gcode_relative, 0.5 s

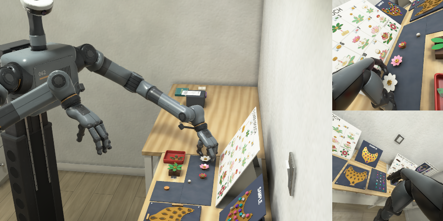R 540 -239 356, 0 0 -100, 100 0 0, 96, tips 17 -13 122, 29 106 123, 6 107 125, -18 107 121. L 621 411 11, -1 0 -100, -95 32 1, 33, tips 17 -12 110, 27 -80 112, 6 -44 75, -13 -40 67. Base. Camera 1413 -1120 967, -51 77 -38, 84 55 -2

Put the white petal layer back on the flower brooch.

T2 G91 G1 X0.0 Y0.0 Z0.0 A0.0 B0.0 C0.0 S24.5
T2 M100 (thumb) 0.1 -6.2 -2.3
T2 M100 (index) -1.0 6.6 -2.6
